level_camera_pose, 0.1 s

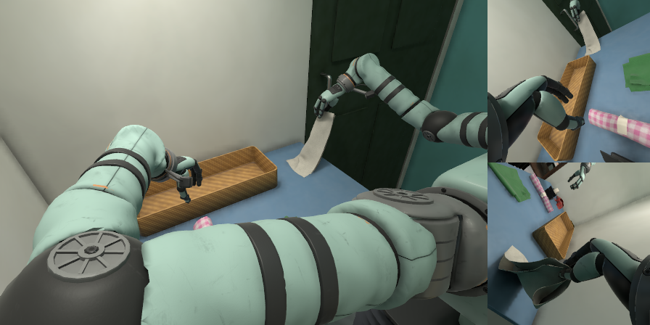R 240 391 852, -31 93 19, -89 -21 -41, 0, tips 12 32 105, 18 40 105, 3 39 106. L -149 369 450, 2 100 8, -26 9 -96, 40, tips 13 -13 104, 18 -66 105, 3 -65 105. Base. Camera 1370, -5 56 83, 100 8 0
R560598463469593519411479459000t500500500i500500500m500500500 L463592362502600508474509404040t500500500i500500500m500500500 B500500500

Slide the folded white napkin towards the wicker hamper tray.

R563600464467593519412477459000t503524490i498486493m501492495
